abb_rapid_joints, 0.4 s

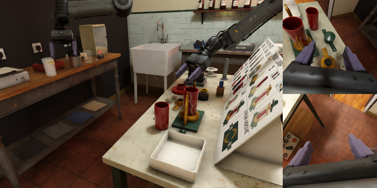R joints 29 -2 57 77 66 -101 22, 455 -475 251, 44 37 -82, 64 -77 0, 94. L joints 28 36 -124 95 56 -28 -134, 281 85 148, 68 -44 -59, -54 -84 0, 73. Torso joints 772. Base. Camera 1062 279 415, -80 -44 -40, -46 89 -4
T_ROB_R: MoveAbsJ [29.1,-1.5,56.9,77.0,66.2,-100.9,21.7], vmax, fine, tool0;
T_ROB_R: g_MoveTo 94.0;
T_ROB_L: MoveAbsJ [28.5,36.1,-123.5,95.3,56.4,-27.9,-134.1], vmax, fine, tool0;
T_ROB_L: g_MoveTo 72.8;
Set_torso [771.8];
Set_base [0.0,0.0,0.0];

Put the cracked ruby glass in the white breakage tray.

T_ROB_R: MoveAbsJ [29.2,-1.6,57.1,76.9,66.1,-100.7,21.5], vmax, fine, tool0;
T_ROB_L: MoveAbsJ [33.6,41.4,-119.8,102.0,56.2,-33.6,-131.7], vmax, fine, tool0;
T_ROB_L: g_MoveTo 76.0;
Set_torso [772.7];
Set_base [0.1,0.1,0.0];
